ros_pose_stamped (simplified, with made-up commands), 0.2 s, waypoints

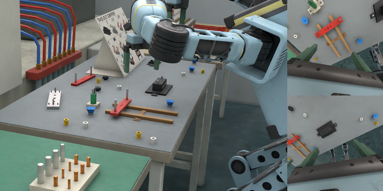R 497 -35 276, 0 0 -100, 0 -100 0, 110. L 432 328 175, 0 0 -100, -48 -88 0, 110. Base. Camera -326 1602 581, 48 -82 -32, -85 -52 6
right_pose: {position: {x: 0.4972, y: -0.0355, z: 0.2761}, orientation: {x: -1.000, y: 0.000, z: 0.000, w: 0.000}}
right_gripper: {position: 0.1100}
left_pose: {position: {x: 0.4325, y: 0.3285, z: 0.1753}, orientation: {x: 0.969, y: -0.246, z: 0.001, w: 0.002}}
left_gripper: {position: 0.1100}
base: {forward: 0.0000, left: 0.0000, turn_left: 0.000}

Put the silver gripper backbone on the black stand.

right_pose: {position: {x: 0.4973, y: -0.0351, z: 0.2761}, orientation: {x: -1.000, y: 0.000, z: 0.000, w: 0.000}}
left_pose: {position: {x: 0.4326, y: 0.3289, z: 0.1751}, orientation: {x: 0.969, y: -0.245, z: 0.001, w: 0.002}}
base: {forward: 0.0529, left: -0.0237, turn_left: 0.003}
